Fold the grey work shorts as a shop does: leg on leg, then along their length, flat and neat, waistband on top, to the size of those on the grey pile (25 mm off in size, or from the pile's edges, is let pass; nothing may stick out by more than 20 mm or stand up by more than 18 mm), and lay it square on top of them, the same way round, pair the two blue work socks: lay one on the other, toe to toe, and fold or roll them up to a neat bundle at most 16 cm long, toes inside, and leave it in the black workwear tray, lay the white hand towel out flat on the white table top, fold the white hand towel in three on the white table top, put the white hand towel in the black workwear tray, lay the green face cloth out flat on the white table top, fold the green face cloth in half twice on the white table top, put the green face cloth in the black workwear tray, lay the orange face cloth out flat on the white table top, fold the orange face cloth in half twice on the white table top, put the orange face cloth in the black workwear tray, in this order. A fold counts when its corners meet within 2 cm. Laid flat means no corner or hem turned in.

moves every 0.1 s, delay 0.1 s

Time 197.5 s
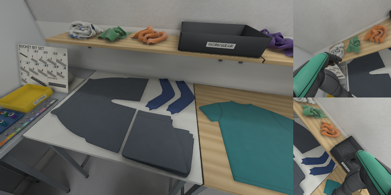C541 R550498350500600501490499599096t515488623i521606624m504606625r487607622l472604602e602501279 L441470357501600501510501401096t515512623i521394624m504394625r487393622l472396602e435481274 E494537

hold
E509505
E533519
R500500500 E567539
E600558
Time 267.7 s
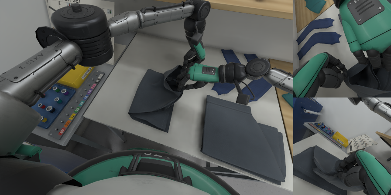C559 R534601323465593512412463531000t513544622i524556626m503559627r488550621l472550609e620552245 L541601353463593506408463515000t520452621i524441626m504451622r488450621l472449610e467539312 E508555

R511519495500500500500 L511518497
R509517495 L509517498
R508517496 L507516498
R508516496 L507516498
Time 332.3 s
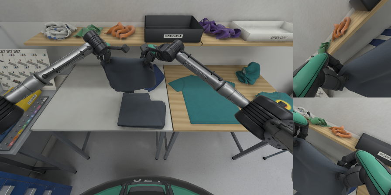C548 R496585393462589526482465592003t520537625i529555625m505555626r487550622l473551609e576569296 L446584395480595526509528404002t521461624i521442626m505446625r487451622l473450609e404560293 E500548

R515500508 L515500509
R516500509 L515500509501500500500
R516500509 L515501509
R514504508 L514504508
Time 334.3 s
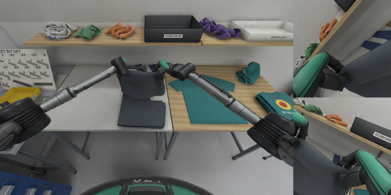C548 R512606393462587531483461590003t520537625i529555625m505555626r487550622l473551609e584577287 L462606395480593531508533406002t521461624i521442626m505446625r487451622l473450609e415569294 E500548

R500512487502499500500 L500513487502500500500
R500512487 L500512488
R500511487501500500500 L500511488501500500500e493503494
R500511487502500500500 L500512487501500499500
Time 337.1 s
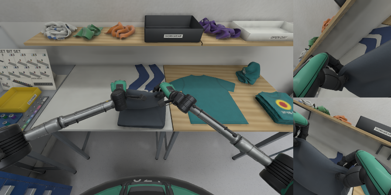C548 R512622369463584540482451585003t520537624i529555625m505555626r487550622l473551609e589591264 L463622372481589541509543410002t520461623i521442627m505446625r487451622l473450609e404578280 E500548

R500507488503500500500 L500508488502500500500
R500508488503500500500 L500508488502500500500
R500508488503500500500 L500508489503500500500
R500509488503500500500 L500509489503500499500e496502495
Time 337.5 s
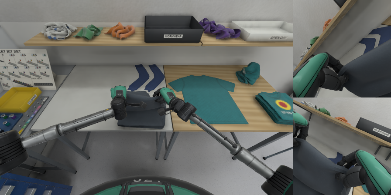C548 R512626364463582544482447583003t520537624i530555625m505555626r487550622l473551609e588594258 L463626367481588544509546412002t520461623i521442627m505446625r487451622l473450609e403580277 E500548

R500510489503500500500 L500511489503500499500
R500512490504500500500 L500512489504500500500
R500512490504500500500 L500512489504500500500
R500512489503500500500 L499512490503500500500
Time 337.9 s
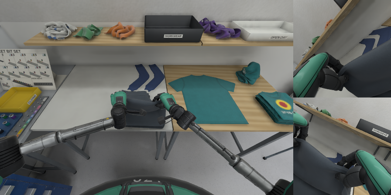C548 R512631360463580548482443580003t520538624i530555625m505555626r487550622l473551609e586598250 L463630362482585549509551415002t520461623i521442627m505446625r487451622l473450609e402582274 E500548

R500511489504500500500 L500512489503500500500
R500511489504500500500 L500512489503500500500
R500512489503500500500 L500512489503500500500
R500514490504500500500 L500513490504500500500
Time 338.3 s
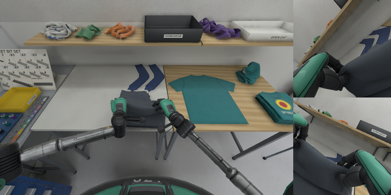C548 R512636355463577552482439577003t520538624i530555625m505555626r487550622l473551609e581601242 L463636358482583553509555417002t520461623i521442627m505446625r487451622l473450609e402584271 E500548

R500515491504500500500 L500515491504500500500
R500516491504500500500 L500516491504500499500
R500516491504500500500 L500516490504500499500
R500516491504500500500 L500516490504500500500e505505497
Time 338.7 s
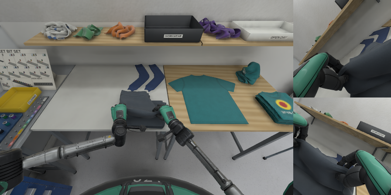C548 R512643351463574556482435574003t520538624i530555625m505555626r487550622l473551609e574604234 L463642354482580558509560420002t520460623i521442627m505446625r487451622l473450609e403587268 E500548

R500515491504500500500 L500516491504499500500
R500516491504500500500 L500516493504499500500
R500516492503500499500 L501517493503500500500
R500516493503500499500 L500516493503500500500
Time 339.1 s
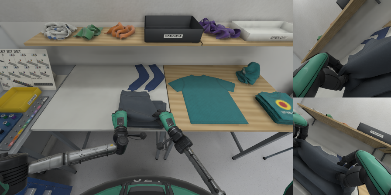C548 R512650348463571560482431570003t520538624i530555625m505555626r487550622l473551609e564605228 L463649350482576563509565424002t520460623i521442627m505446625r487451622l473450609e406590266 E500548

R500515494503500500500 L500515493503500499500i498526488
R500510496 L500510496
L500506499500500500500
R501502500500500500500 Lt500465481
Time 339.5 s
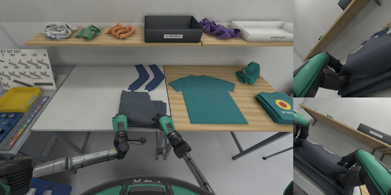C548 R512654346463569563481428567003t520538624i530555625m505555626r487550622l473551609e559606227 L463653349482573566510568427002t521460623i522441627m505445626r487450622l473450609e408592265 E500548

hold
R500502501 L500504499
hold
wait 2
R501500501 L500503500
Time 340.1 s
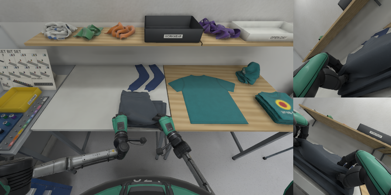C548 R512654346463568563482428567003t520538624i530555625m505555626r487550622l473551609e558606227 L463653349482573566510568427002t521460623i522441627m505445626r487450622l473450609e408592265 E500548

Rt499532485i490485494m500490495r500500499l499501500 Lt499472486i498521491m499509495r501500500l499498500
R500499501t497514494i491493497m499497497r500505500l500505500 L500502500t496489496i499510496m499503498r500495500l498493500
Rt495501499i494498499m499501499r500507500l499507500 L500501500t494502500i498503498m499499499r500493500l499492500
R501498501t496494500i498502499m499505499r500509500l500508500 Lt494507501i498499498m500495499r500489500l500491500
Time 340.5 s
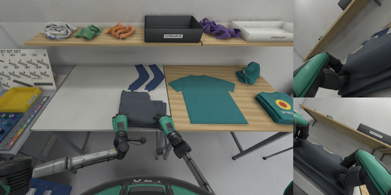C548 R512654346463568563482428567004t518538624i522558626m504556626r487553622l472554609e558606227 L463653349482573566510568427003t521460624i523440627m504444626r487447622l471446609e408592265 E500548

R501498501t497497500i499500499m500502499r500504500l500506500 L500500500t493505501i499502498m500498499r500495500l500495500
R500498501t497494500i499504499m500506499r500506500l500507500 L500499500t494509501i499499499m500494500r500494500l500493500
R500497500t497496500m500503500r500503500 L499499500t494508500m500496500l501495500
R500497500t497493500i500506500m500505501r500505500l500506500 L498498501t495510500i500497499m500494500r500495500l501494500
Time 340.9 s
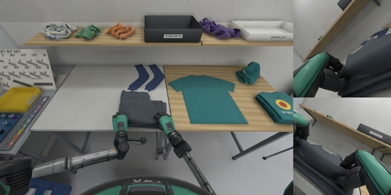C548 R512653346463569563482428567014t516532624i521561625m504561625r487561622l472562609e559606226 L463653348482574565510567427013t516466624i521438625m504438625r487439622l471438609e408592265 E500548

R500498500i500503501 L499498500m500498500r500498500l501497500
R500497499t499493499i500504500m500504500r500505500l500505500 L500498499t497510500i500494499m500497500r500495500l500495500
R500497497i500502500 L500498497t498509500i500495500m500497500l500496500
R500498496t500493499i500505500m500505500r500506500l500505500 L500498496t498511500i500495501m500495500r500494500l500494500
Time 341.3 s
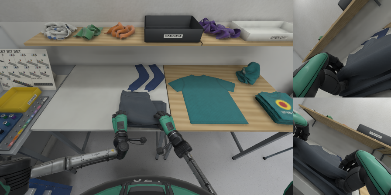C548 R512652345463569563482428567026t514525624i521566625m504566625r487566622l472568609e560606226 L463652348482574565510567427025t513474624i521434624m504434625r487434622l472432609e407591264 E500548

R500498496t501497500 L500498495t499510500i501497501m500496500
R501497496t501498501i500505500m500506500r500505500l500506500 L500498496t500510500i500496501m500495500r500495500l500495500
R501497495t501500501i500504500r500504500 L501497496i500496500m500496500r500496500l500496500
R501498495t501498501i500505500m500505500r500505500l500505500 L501497496t502501500i500495500m500495500r500495500l500495500
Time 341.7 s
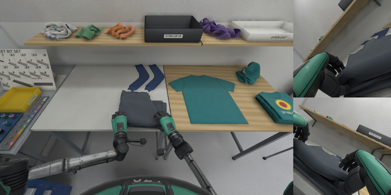C548 R513651344463569563482428567036t514520624i521571625m504571625r487572622l472574609e561605224 L463651346482574565510567426042t512485624i521429625m504428625r487428622l472426609e406591264 E500548

R501497496t501499500i500503500r500503500 L500497496t502498500i500495500m500496500r500495500l500495500
R501497496t500496500i500505500m500505500r500505500l500505500 L500497496t502498500i500495500m500495500r500495500l500495500
R500498495t500499500i500502500m500502500r500501500l500502500 L501498495t501500500i500496500m500496500r500496500l500496500
R501498492t500496500i500504500m500504500r500504500l500504500 L501498492i500497500m500497500r500497500l500497500
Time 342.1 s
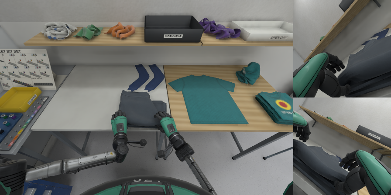C548 R513650342463569563481428567044t515518624i521576625m504577625r487577622l472579609e561605222 L463650344482574565510567427047t514485624i521423625m504423625r487422622l472420609e405591263 E500548

R502498488t500498500i500502500m500501500r500502500l500502500 L501498488t500502501i500498500m500497500r500497500l500498500e496498498
R502499486t500496500i500504500m500504500r500504500l500504500 L501498486i500498500l500498500
R501498486t500498500i500502500m500502500r500502500l501501500 L500498486t500502500i500498500m500498500r500498500l500498500
R502498486t500496500i500503500m500504500r500503500l501503500 L500499486t500502500i500498500m500498500r500498500l500498500
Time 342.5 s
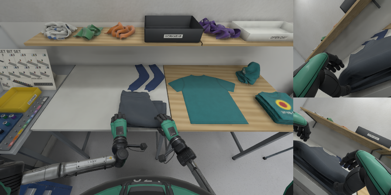C548 R514650337464569563481428567050t515514625i521580625m504580625r487580622l472583609e562604217 L464649339482574565510567427052t515487625i521420625m504419625r487419622l472417609e404591262 E500548

R503497488499500499500t500498500m500502500l500501500 L499498487499501500500i500498500m500498500r500498500l500498500
R508490494497501497500t500495500i500505500m500505500r500505500l500505500 L492490492497505499500t500504500i500496500m500496500r500496500l500496500
R513481500494501494500t500498500i500502500m500502500r500502500l500502500 L484482498494509498500t501502500i500497500m500498500r500498500l501498500
R516477504493501493500t500494500i500506500m500506500r500506500l500505499 L480477502493511498500t500506500i500494500m500494500r500494500l501498500
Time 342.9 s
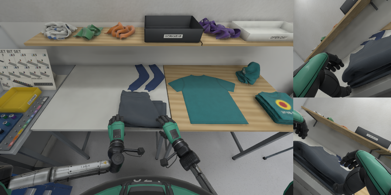C548 R516646333466572561480431570058t515511625i521584625m504584625r487584622l472587610e565602213 L461646335486576564507565424058t515490624i521417625m504416625r487416622l472413609e399589259 E500548

R517476505493501493500t501497500i500502500m500502500r500502500l500501500 L480476502493512498500t500502500i500498500m500498500r500498500l500499500
R516476504493501493500t501493500i500507500m500506500r500507500l500506498e550485522 L481477502492512497500t500507500i500494500m500493500r500493500l500496499
R516477503492500492500t500497500i500502500m500502500r500503500l501501500e549482526 L481477502492512497500t500503500i500498500m500498500r500498500l500497499
R517477504493500492500t500493500i500507500m500507500r500507500l500506498e543480526 L481477501493512498500t500507500i500493500m500493500r500493500l500493497
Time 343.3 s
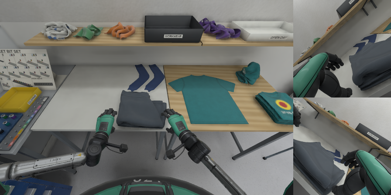C548 R524636334476581553474442577069t515505625i521589626m504589625r487589622l472591609e585597218 L453636335500583555494555417069t515495625i521411625m504411625r487410622l472410609e384573257 E500548

R515479503493501493500 L482478501493511498500
R509486502496501496500 L489486501496507498500l500497499
Ll500501501
L499500500l500501501
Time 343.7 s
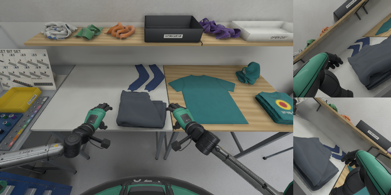C548 R529629335483587547470450582080t515500625i521594626m504594625r487594622l472595607e599590227 L448629335509587548485549414079t515500625i521406625m504406625r487405622l472405607e375559253 E500548

Ll500499500
L500500500
hold
R500500501
R500501501
hold
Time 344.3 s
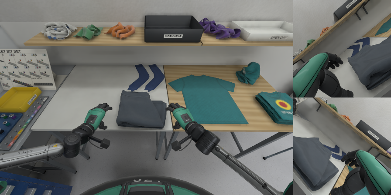C548 R529629335483587547470450582080t515499625i521594626m504594625r487594622l472595607e599590227 L448629335509587549485549414080t515500624i521406625m504406625r487405622l472404607e375558252 E500548

hold
hold
Lt505498501i500497499
Lt532479500i501486496m500491500r500496499
L500500500t554452487i503472489m500474498r499483497l497494497
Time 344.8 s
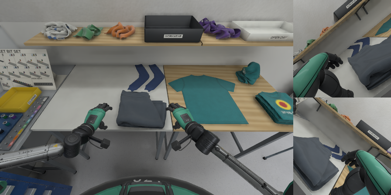C548 R529630335483587547470450582080t515499625i521594626m504594625r487594622l472595607e599590228 L448629335509587549485549414080t518499625i521404625m504405625r487405622l472404607e375559252 E500548

Lt552429468i504465482m500459490r498472492l493486492
Lt519420454i504470481m501457482r496463483l491480486
Lt488437460i503481486m501468480r496468480l492482485
Li501491492m501484488l494486486
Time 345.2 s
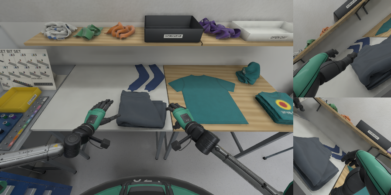C548 R529630335483587547470450582080t515499625i521594626m504594625r487594622l472595607e599590228 L448629335509587549485549414041t576419587i525366606m504359613r484370610l465388597e375559252 E500548

L500500500t485487494i501493493m500493493r499490491
Lt493496499m500497497
Rt505503501i500503499
Rt532521500i501514496m500509500r500504499l500501500 Lt496498500
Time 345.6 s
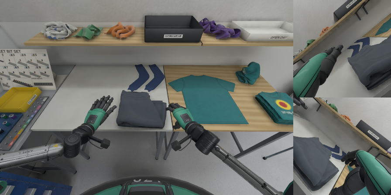C548 R529630335483587547470450582080t515499625i521594626m504594625r487594622l472595607e599590227 L448629335509587549485549414029t557397574i527357597m505347603r482355598l460377586e375559252 E500548

Rt554548487i503532486m500526497r499517497l498505498
Rt551571468i505541477m501548485r498528492l494512493 Lt499500500
Rt518580454i505534476m501543482r496537483l490523483 Lt497499500
Rt488562460i503518485m501531481r497528484l490523481
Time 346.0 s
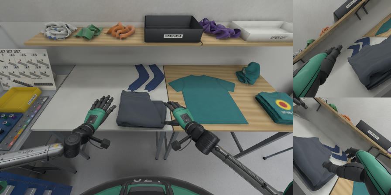C548 R529630335483587547470450582062t575555606i525631609m504632618r486617617l469602604e599590228 L448629335509587549485549414029t555396574i527356597m505347602r482355597l460377585e375559252 E500548

Ri501507492m500513489r498517488l493518483 Lt496499500
Rt488511493m500507494r499508493l497508491 Lt501500500
Rt494504499r499505495l499502497 Lt504501500
R500502500r499504496l499502497 L500502500
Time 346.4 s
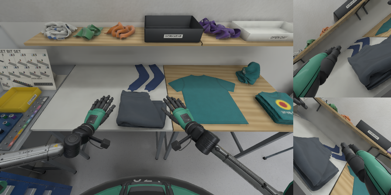C548 R529630335483587547470450581031t558602575i527643597m504653603r483640601l461622587e599590227 L448629335509587549485549414028t552395574i527356597m505347602r482355597l460377585e375559252 E500548

R500507500m500500499r500503497l499502497e496510497 L500508500e501512496
R500515500499500500500t499501499m500499500r500502498e493521494 L501516500499500500500t498499500e501524491
R500523500m500500499e491528493 L500523499t496499500e501531490
R500526500e489529492 L500526500t497499500e502533490
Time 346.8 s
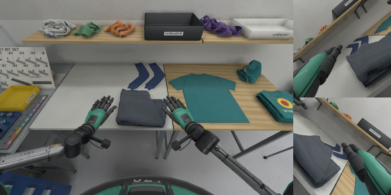C548 R529631335483587546470451582029t556604575i527643596m504653602r482644598l461621588e597590226 L448631334509588548485548414029t555396574i527356597m505347602r482355597l460377585e376560250 E500548

R500523500e492526494 L500523500t500501500e502530493
R500521500e495524496 L500520500t503501500e501526494
R500520500e495523496 L500519500e501525494
R500519500e494523496 L500520500e501526494
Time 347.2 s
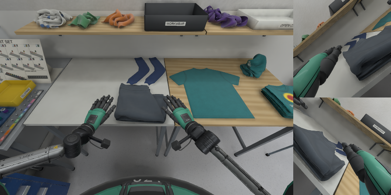C549 R530631333483587546470451582029t556604574i527643596m504653602r482644597l461621588e594591221 L448631332509587548485548414029t555396574i527356597m505347602r482355597l460377585e376563245 E500548

R500518500e495523496 L500519500e501526494
R500518500e495523496 L500518500e501526493
R500514500e496522497 L500513501e501525492
R500506500e496515497 L500506501e502519490
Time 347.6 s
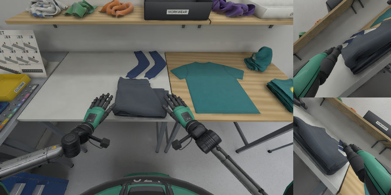C550 R529630330483587546470451582029t556604574i527643596m504653602r482644597l461621588e591592217 L448630330509587548485548414029t556396574i527356597m505347602r482355597l460377585e377564240 E500548

Re497506497 Le502509492
hold
hold
R500501500
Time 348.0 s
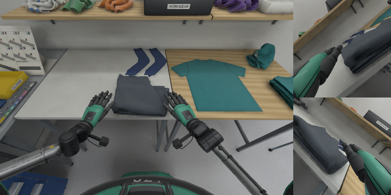C551 R530628330483587546470451582029t556604574i527643596m504653602r482644597l461621588e590593215 L448628330509587548485549414029t556396574i527356597m505347602r482355597l460377585e377566236 E500548

L501501500
R490504499500502500500 L509504500
R476509496500506500500 L520508500500501500500
R467511495500509499500 L525511500501502500500
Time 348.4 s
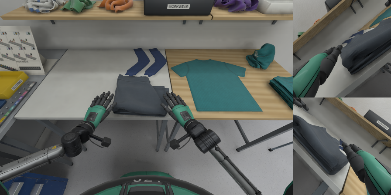C551 R526629329484587546472451583029t556604574i527643596m504653602r482644597l461621588e587594215 L451629329509587548485549414029t556396574i527356597m505347602r482355597l460377585e378568236 E500548

R465512495500509499500 L526512500500502500500
R475512496500506499500e459506490 L519512501
R490513498500503500500e487501498 L508513500500501500500
R499514500e501500501 L502514500
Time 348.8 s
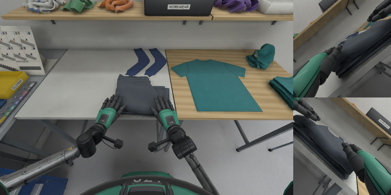C551 R515634328490587548481451585029t556604574i527643596m504653602r482644597l461621588e565600208 L460634330510587548483549414029t556396574i527356597m505347602r482355597l460377585e385579237 E500548

R501515500e503501502 L501514499
R500515499e502501502 L500514499
R500514500e501501502 L499514500
R500509500e501500502 L500510500
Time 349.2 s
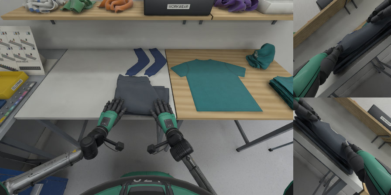C551 R514640327490587548482451585029t556604574i527643596m504653602r482644597l461621588e564600209 L460640330510587548482549415029t556396574i527356597m505347602r482355597l460377585e387581236 E500548

Re501500501
L500501500
Li500501500
R500500500
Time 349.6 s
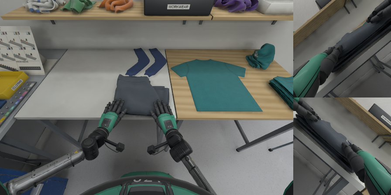C551 R515642327490587548482451585029t556604574i527643596m504653602r482644597l461621588e565600209 L460642330510587548482549415030t556396574i527356596m505347602r482355597l460377585e388582235 E500548

hold
hold
L499500501
hold
Li500501501
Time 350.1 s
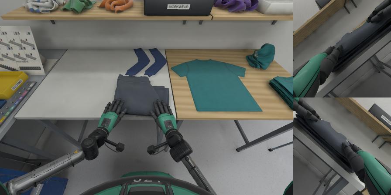C551 R515642327490587548481451585029t556604574i527643596m504653602r482644597l461621588e565600209 L460642330510587548482549415029t556396574i527356596m505347602r482355597l460377585e388582235 E500548

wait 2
R500501500 L500501500i499500501
R500503500 L500503500
R500505500 L500504500
R500506500 L500504500
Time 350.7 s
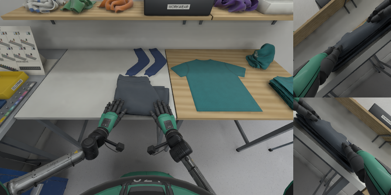C551 R515643327490587548481451585029t556604574i527643596m504653602r482644597l461621588e564601209 L460643330510587548482549415030t556396574i527356596m505347602r482355597l460377585e388583235 E500548

R500506500 L500504500
R500506500 L500504501i500502502
R500507500i500500501 L500504501i500502503
R500507501m500500501
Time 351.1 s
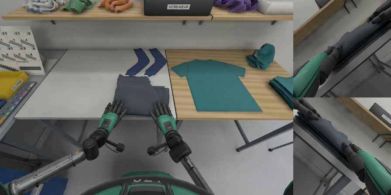C551 R515645328490587548481451585030t556604574i527644595m504654601r482644597l461621588e563601209 L460644330510587548482549415030t556396574i527355595m505347602r482355597l460377585e389583235 E500548

R501506501t500499501 L500504500i499504504
Rt500499502i500497503 L500505500
R501505500i500497504m500498502 Lt499500501
R500506501t499499502 L499505501i500504505m499500500
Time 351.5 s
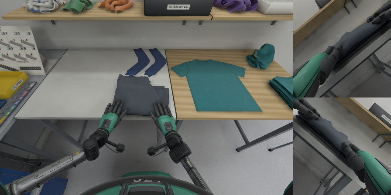C551 R515646328489587549482450585031t556604574i527645595m504655600r482645597l461621588e562601209 L460645330510587549482550415030t556396574i526355595m505346602r482355597l460377585e389584235 E500548

Ri500497504m500497502 L499505501
Rm500497503 Lt501501501i500505506
R501505500i500496504r500500501 L500504500
Rm500497504 Li500506507
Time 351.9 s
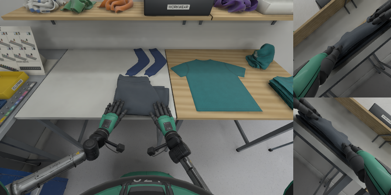C551 R514646328489586549482449584031t555604575i527645595m504654600r482645597l460621588e561601209 L460645330511586549482550415031t556396575i527355595m504346601r482355597l460377585e390584235 E500548

Ri500496504 Lt501501500i500506507m500501501
R500503500i500495505 Li500507507
R500494500497500499500r500499501e513500506 L499495500t499500500i499507508
R500481500i500495505m500497504e521499508 L499483500497499501500
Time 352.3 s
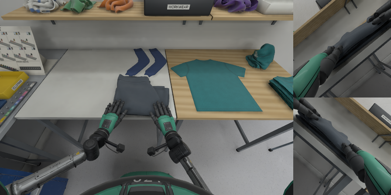C551 R514646328489586549482450585031t555603575i527644596m504654601r482645597l460621588e562601209 L460644330511586549482550415030t556397574i527356596m504347602r482355597l460377585e390584235 E500548

R501472500497500499500t500501500e520499508 L500476501497500501500
R500469500497500500500i500501500m500500499 L501474501497500501500i500501501
R499479500498500500500i500502498m500502498r500500499 L500481500i501496496
R500491500t501500499i500503497m500502497 Li501495495
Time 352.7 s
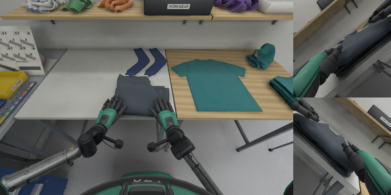C551 R514635327490588546481453586028t556604575i527641599m504651604r482645598l460621588e569600211 L460635330509588546482547414027t555396575i526361602m504347602r482355597l460377585e386579236 E500548

Rt500500499
Li500499498
L501500500
hold
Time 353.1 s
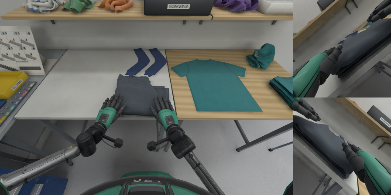C551 R515634327490589545481454587029t555604574i527643597m504653602r482644597l460621588e570600212 L460634330509588546482547413029t555396575i527357598m504347602r482355597l460377585e385579237 E500548

hold
L501499499
hold
hold
hold
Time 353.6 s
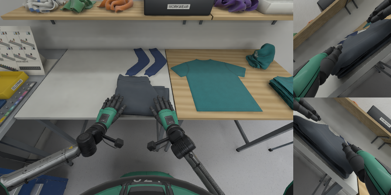C551 R515634327490589546481453587029t555604574i527643597m504653602r482644597l460621587e570600212 L460634330509588546482547413029t555396575i527357597m504347602r482355597l460377585e385579237 E500548

R509499500500497500500 L513499500
R519498501501495500500 L526498499
R523497501501494501500 L531497500501500500500
R522497500501494501500 L531497500
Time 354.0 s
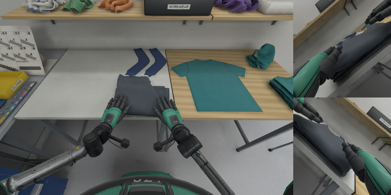C551 R520633328488588546477453585029t555604574i527643597m504653602r482644597l460621587e576599213 L467633330509588546482547414029t555396575i527357597m504347602r482355597l460377585e389583238 E500548

R522497501501494501500 L530497500501501500500e519516507
R520497500500494500500 L527497499e518514507
R513498501500496500500 L517498500e512509504
Le504503501
